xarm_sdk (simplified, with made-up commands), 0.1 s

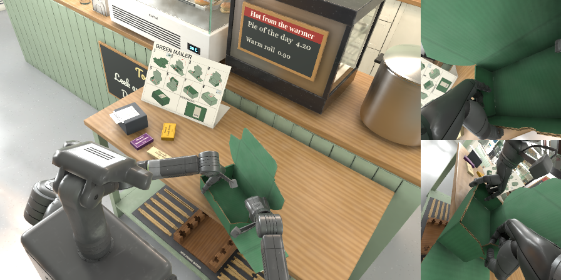R 534 -93 843, 31 4 -95, 55 81 22, 0, tips 16 34 107, 20 48 108, 7 46 62, -10 43 56, -22 42 50. L 537 106 852, -18 21 -96, -98 -8 17, 55, tips 13 -2 124, 20 -100 126, 6 -45 67, -9 -37 57, -21 -40 55. Base. Camera -140 -371 1896, 58 42 -70, 62 -78 5
right.set_servo_cartesian([533.7, -92.7, 843.4, 167.2, 12.9, 142.7])
right.set_gripper_position(0)
right.move_thumb(15.9, 34.3, 107.0)
right.move_index(19.7, 47.9, 107.7)
right.move_middle(6.9, 45.8, 62.0)
right.move_ring(-9.9, 43.2, 55.9)
right.move_little(-22.0, 41.6, 50.4)
left.set_servo_cartesian([536.7, 106.4, 852.5, 170.1, 12.9, -87.4])
left.set_gripper_position(488)
left.move_thumb(13.4, -2.0, 123.8)
left.move_index(20.4, -99.7, 125.9)
left.move_middle(6.2, -44.6, 67.4)
left.move_ring(-8.5, -37.3, 57.0)
left.move_little(-21.3, -39.6, 54.6)
base.move(0.0, 0.0, 0.0)

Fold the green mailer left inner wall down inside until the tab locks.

right.set_servo_cartesian([533.6, -93.0, 841.5, 167.2, 12.7, 142.6])
right.set_gripper_position(2)
right.move_thumb(19.5, 48.0, 96.4)
right.move_index(24.1, 31.1, 92.8)
right.move_middle(6.9, 45.2, 62.7)
right.move_ring(-10.0, 43.4, 55.9)
right.move_little(-21.7, 41.6, 50.5)
left.set_servo_cartesian([532.5, 108.9, 835.9, 168.1, 12.9, -85.3])
left.set_gripper_position(536)
left.move_thumb(14.8, 4.0, 124.8)
left.move_index(17.9, -101.4, 125.2)
left.move_middle(6.1, -45.1, 67.0)
left.move_ring(-8.8, -38.0, 58.7)
left.move_little(-21.1, -39.6, 54.7)
